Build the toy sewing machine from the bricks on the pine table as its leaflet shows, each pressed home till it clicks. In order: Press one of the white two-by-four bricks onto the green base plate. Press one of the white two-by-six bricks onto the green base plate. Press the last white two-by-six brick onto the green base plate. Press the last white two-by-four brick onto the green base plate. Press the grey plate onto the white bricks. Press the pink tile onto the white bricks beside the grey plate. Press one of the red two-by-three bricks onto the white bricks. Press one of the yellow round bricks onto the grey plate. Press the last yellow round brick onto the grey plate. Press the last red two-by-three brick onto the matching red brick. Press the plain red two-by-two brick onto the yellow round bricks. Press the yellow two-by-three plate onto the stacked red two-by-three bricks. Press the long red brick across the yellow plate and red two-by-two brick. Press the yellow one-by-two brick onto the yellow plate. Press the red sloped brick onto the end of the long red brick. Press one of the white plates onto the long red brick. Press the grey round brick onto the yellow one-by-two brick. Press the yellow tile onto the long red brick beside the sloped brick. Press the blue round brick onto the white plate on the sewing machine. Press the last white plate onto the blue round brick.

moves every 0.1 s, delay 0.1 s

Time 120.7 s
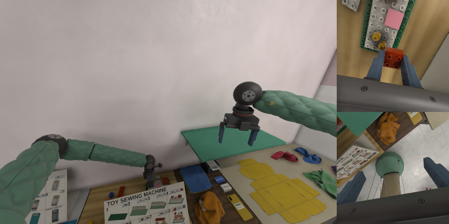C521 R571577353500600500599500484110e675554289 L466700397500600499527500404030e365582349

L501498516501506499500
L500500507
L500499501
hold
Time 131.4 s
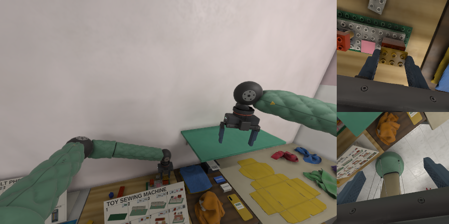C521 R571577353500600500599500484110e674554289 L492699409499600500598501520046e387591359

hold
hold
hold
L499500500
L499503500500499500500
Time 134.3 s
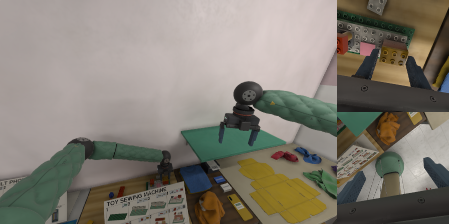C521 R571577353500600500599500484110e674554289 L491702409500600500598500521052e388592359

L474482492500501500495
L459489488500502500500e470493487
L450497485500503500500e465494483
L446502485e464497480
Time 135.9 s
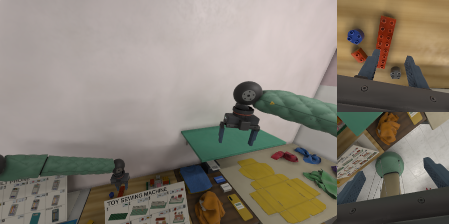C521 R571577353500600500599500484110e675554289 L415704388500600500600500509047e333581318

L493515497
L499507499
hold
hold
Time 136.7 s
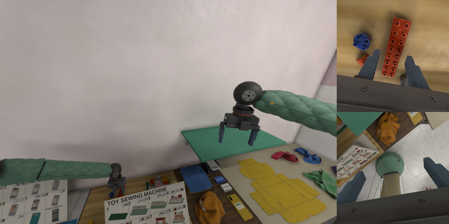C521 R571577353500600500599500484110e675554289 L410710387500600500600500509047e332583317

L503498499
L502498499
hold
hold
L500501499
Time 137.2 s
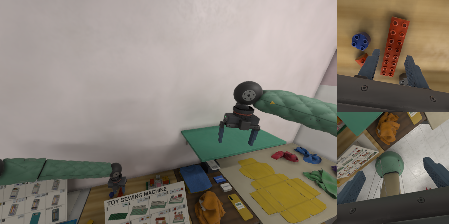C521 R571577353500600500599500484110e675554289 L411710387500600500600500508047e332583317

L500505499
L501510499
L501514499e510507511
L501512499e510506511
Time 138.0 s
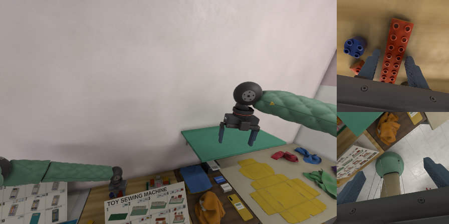C521 R571577353500600500599500484110e675555289 L411718387500600500600500508047e335586319

hold
hold
hold
L501498499
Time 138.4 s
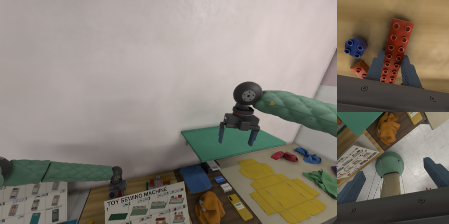C521 R571577353500600500599500484110e675555289 L411718387500600500600500508030e335586319

hold
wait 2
L501491499
L502481499
L507468501501504500500
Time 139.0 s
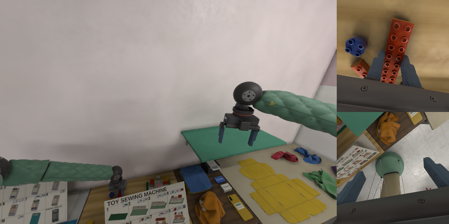C521 R571577353500600500599500484110e675555289 L411716387500600500600500508030e334586319

L516459503500509500500
L531462507500518500500e513490519
L544471511500526500500e524494531
L551482514500530501500e532498538
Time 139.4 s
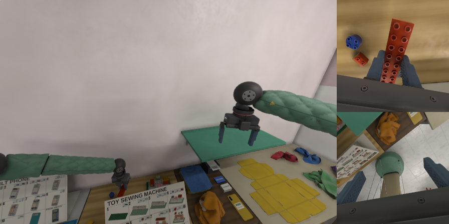C521 R572577353500600500599500484110e676554290 L420701390500600500599500488030e334581320

L554489514500532500500
L554493514500532500500
L552493514500532500500
L553492513500532500500e544501538
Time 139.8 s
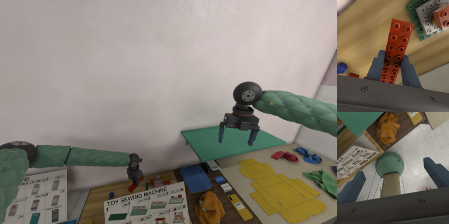C521 R571577353500600500599500484110e675554289 L442697396500600500583500444030e346581334

L553492513501532500500e545500536
L552493513501531500500e546502533
L551495513500531500500e547504531
L542498511500525500500e541504525
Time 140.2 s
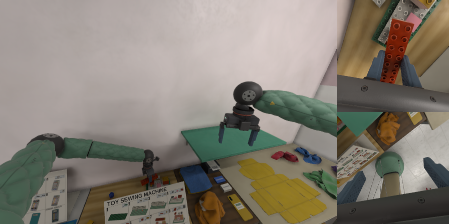C521 R571577353500600500599500484110e675554289 L465695402500600500547500412030e363580348

L533501508500520500500
L521505505500513499500
L511508502501508499500
L505505500
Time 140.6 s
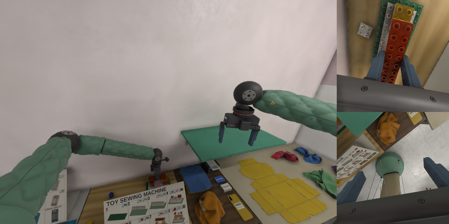C521 R571577353500600500599500484110e674554288 L477696406500600500523500403030e375581356

L501500500500501500500
hold
L499499499
hold
hold
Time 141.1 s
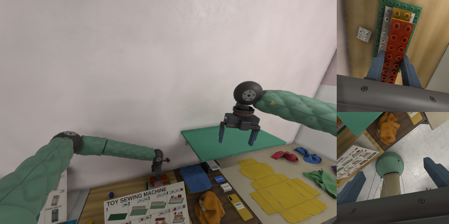C521 R571577353500600500599500484110e675554289 L478697406500600500520500402030e378582356

L498499499
hold
L498499499
hold
hold
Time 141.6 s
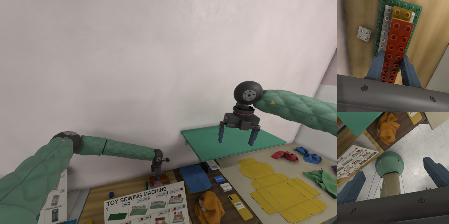C521 R571577353500600500599500484110e675554289 L478697406500600500520500402030e377582356

hold
L500500499
L500502499
L500503499
L500503499
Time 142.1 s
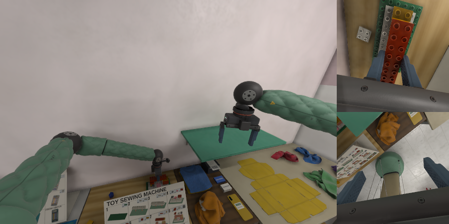C521 R571577353500600500599500484110e674554289 L478698406500600500521500402030e377583356

L500503499
L499505499
L499508499
L499510499
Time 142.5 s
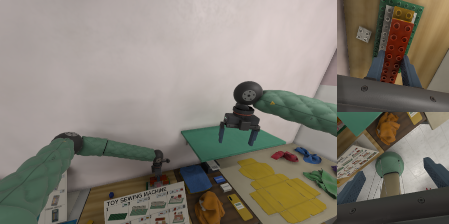C521 R571577353500600500599500484110e674554289 L478699407499600500521500402030e378583357

L499513499
L499515499
L499518499
L499519498
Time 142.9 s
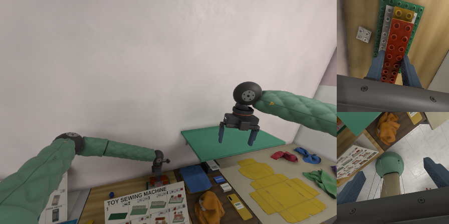C521 R571577354500600500599500484110e674555290 L478700408499600500521501402030e379584358

hold
hold
L499521498
L499523498
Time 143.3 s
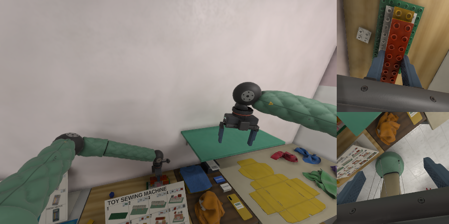C521 R571577354500600500599500484110e674555291 L478700409500600500521500402030e379585359

hold
hold
hold
L499508498e505502502
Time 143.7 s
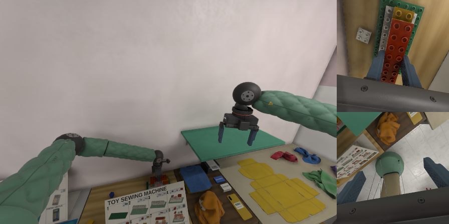C521 R571577355500600500599500484110e674555292 L478701409500600500521500402031e379585359

L498496498
L499494498
L499494497500500500510
L499494496501500500506
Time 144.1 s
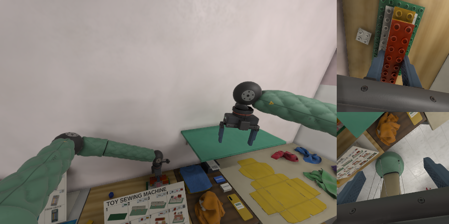C521 R571577353500600499599500484110e674554288 L478701406500600500521500402030e378584356

hold
hold
hold
hold
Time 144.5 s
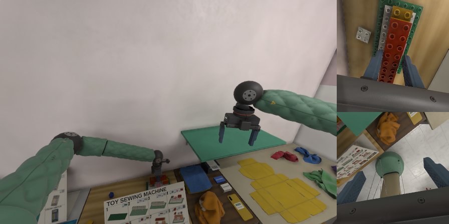C521 R571577352500600500599500484110e675554289 L478699406500600501521501402036e378583357

hold
hold
hold
hold
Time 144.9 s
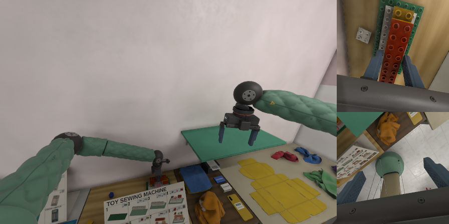C521 R571577353500600500599500484110e674554288 L478700406500600500521500402036e378583356

hold
hold
hold
hold
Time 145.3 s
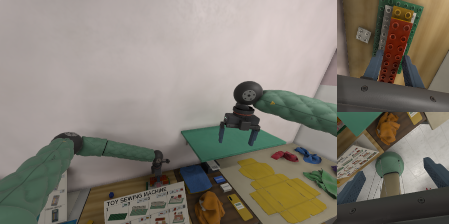C521 R571577353500600500599500484110e675554289 L478700406500600500521500402036e378583357

hold
L500494499
L500488498
L499486499
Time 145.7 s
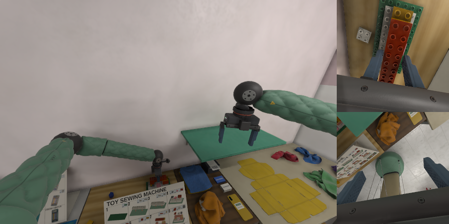C521 R571577353500600500599500484110e674554289 L478698406500600500521500402036e378583356

L499487499
L499492499
L500496499
hold
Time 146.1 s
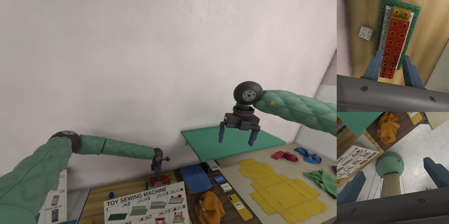C521 R571577353500600500599500484110e675554289 L478695406500600500521500402036e376581356

L500499499500500500476
hold
hold
L499498499
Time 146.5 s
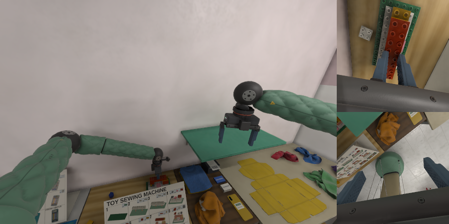C521 R571577353500600500599500484110e674554289 L478695406500600500521500402012e376581356

L499499499
L500501500
L500504500
L500505499
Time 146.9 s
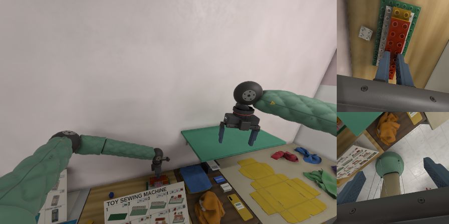C521 R571577353500600500599500484110e675554289 L478695406500600500521500402012e377581356

L500506499
L499508499
L499511499
L499515499
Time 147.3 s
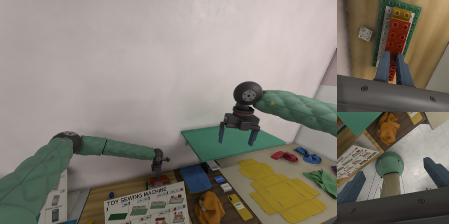C521 R571577353500600500599500484110e675554290 L478696407500600500521500402013e377582357

L499517499
hold
hold
L499518499
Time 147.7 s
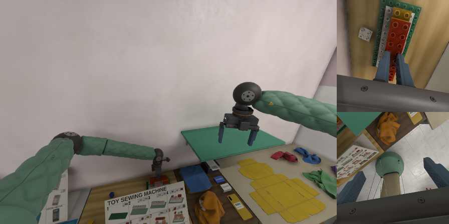C521 R571577354500600500599500484110e674555291 L478696408500600500521500402013e378583359

L499519499
hold
hold
L499509499e507504503
L499500499e504500502
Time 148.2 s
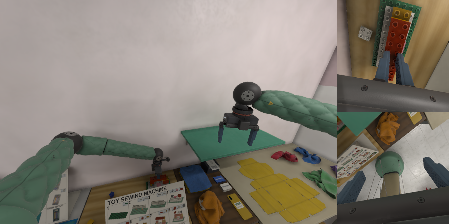C521 R571577355500600500599500484110e674555292 L478696409500600500521500402013e378583359

L499492498e501496501
L496484497501499500500
L484478492501492500500
L470480485500484500535
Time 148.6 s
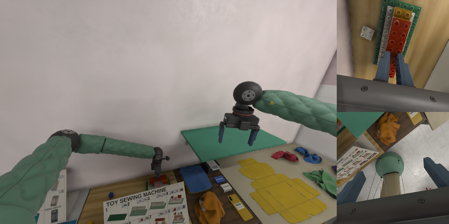C521 R571577353500600499599500484110e674554288 L477692406500600500523500403012e376580355

L455488481500477500500
L445497480500472500500e459499473
L442503480500470499500e462500472
L443504480500470500500
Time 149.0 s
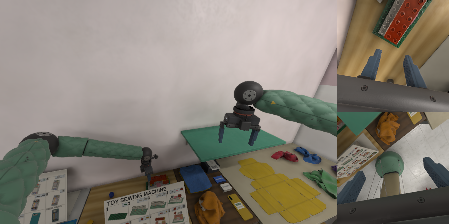C521 R571577353500600500599500484110e675554289 L457689399500600501556501417048e360577346

L444503479499470500500
L444503478499470500500
L443502478500470500500e466498464
L442502478500470500500
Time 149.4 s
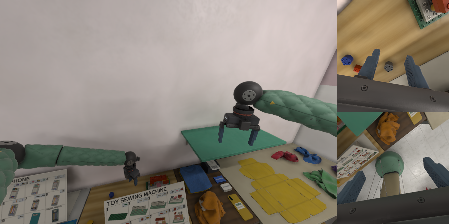C521 R571577353500600500599500484110e675554289 L433691389500600500587500451047e341577329

L444502479500470500500
L444503478500470501500
L445503478500470501500
L447502475500469500500e477495461
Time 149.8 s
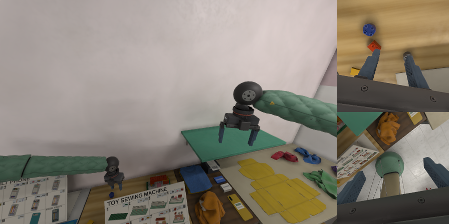C521 R571577353500600500599500484110e675554289 L408692381500600500600500494047e326575310

L453502468500468500500e479493461
L462502460500467500500
L476503452500467500500
L488503445500467500500
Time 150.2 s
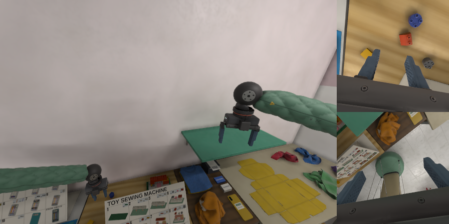C521 R572577353500600500599500484110e676555289 L389694366500600500591500542047e316573289

L498502441500468500500
L503503438499469500500
L506503438499469500500
L506502439500470500500
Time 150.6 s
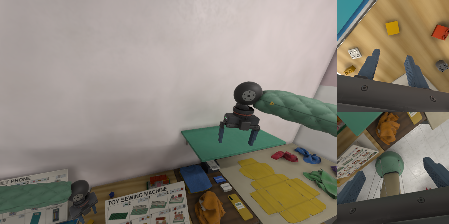C521 R572577354500600500599500484110e676555290 L389696341500600500561500579047e310571273

L506503437500469500500
L506503440500470500500
L505507444500472500500e498497482
L505513449500475500500e499500489
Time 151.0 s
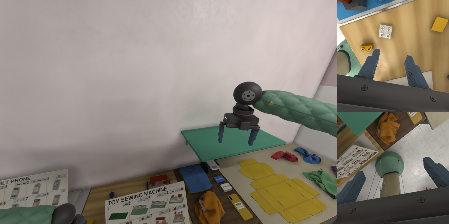C521 R572577354500600500599500484110e676555290 L391697315500600501521499598047e307567260

L504520462499481500500e501506503
L503524477499488500500e503508516
L501524488500494500500e503510522
L501518494500498500500
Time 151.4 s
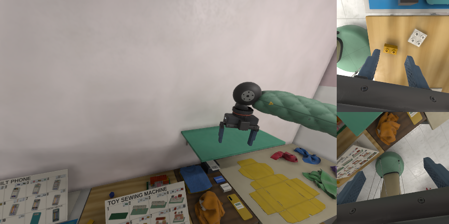C521 R572577354500600500599500484110e675555291 L392707302500600500496500600047e307569259

L501510497500499500500
hold
hold
L500498498
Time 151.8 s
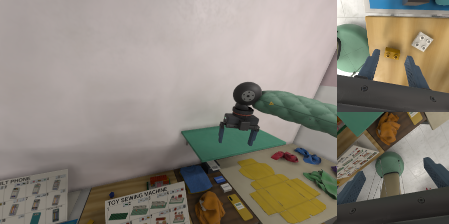C521 R572577354500600500599500484110e676555290 L393711300500600500494500600047e308570263

hold
hold
L502499500
L502499500
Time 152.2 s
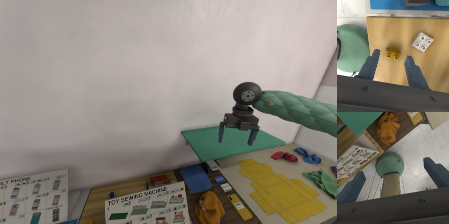C521 R572577354500600500599500484110e675555290 L392711301500600500495500600047e308570263

hold
hold
L501502498
L501506498500501500500
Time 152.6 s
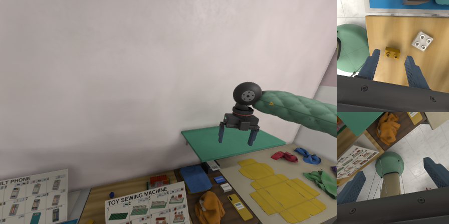C521 R572577354500600500599500484110e675555290 L393711301500600500495500600047e308570263

L501510499
L500513499
L500512499
L501507499
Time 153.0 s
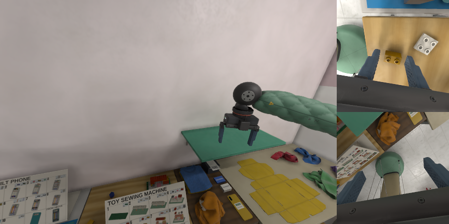C521 R572577354500600500599500484110e675555290 L392716300500600500495500600047e309573267

L501503499
hold
hold
L501498499500500500470
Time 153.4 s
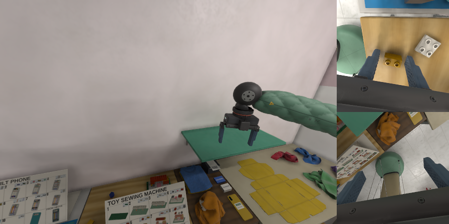C521 R572577354500600500599500484110e676555290 L393718300500600500495500600047e309574269

hold
hold
hold
hold
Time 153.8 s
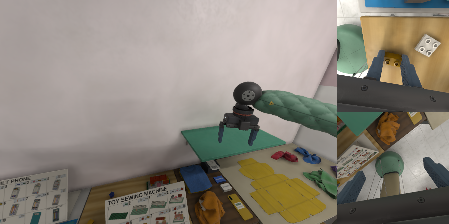C521 R572577354500600500599500484110e675555290 L393718300500600500495500600030e309574269

hold
hold
hold
L501499498
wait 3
L500491499
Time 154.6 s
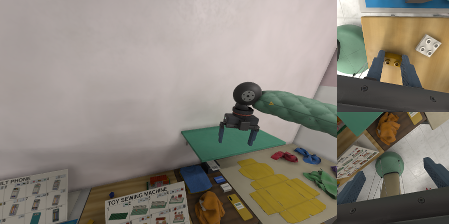C521 R572577354500600500599500484110e675555290 L393718300500600500496500600030e309574269

L500481500500501500500
L499467506500504500500
L497457515500507501500
L493460530500514500500
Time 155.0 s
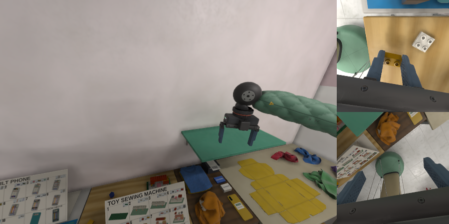C521 R572577354500600500599500484110e676555290 L392710301500600500498500600030e308570263

L489473543500520500500
L487484553500523500500
L486492557500525500500
L486496557501525500500
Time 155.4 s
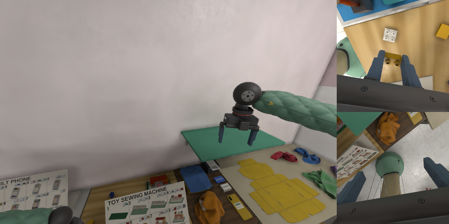C521 R572577355500600500599500484110e675555291 L388698320500600500525500597030e307567260

L487495556501525500500
L488494555501526501500
L490494556501527501500
L500495554500529500500
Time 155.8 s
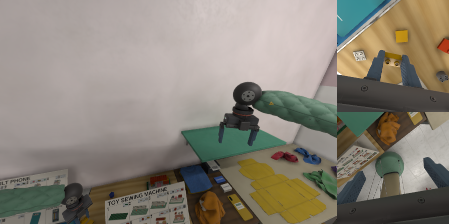C521 R572577354500600500599500484110e676555290 L381696344500600500560500580030e309570268

L513495552500531500500
L529495546501531501500
L542495535501530501500
L552494527500529500500
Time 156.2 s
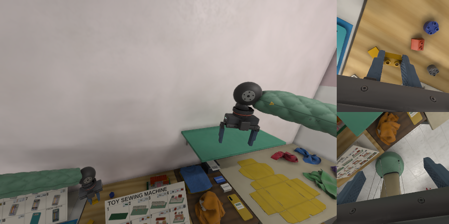C521 R572577354500600500599500484110e676555290 L386695367500600500588500547030e314575285

L555495520500526500500
L557495519501526500500e528512550
L556495519501525500500e531508551
L557495520500525500500e534511550
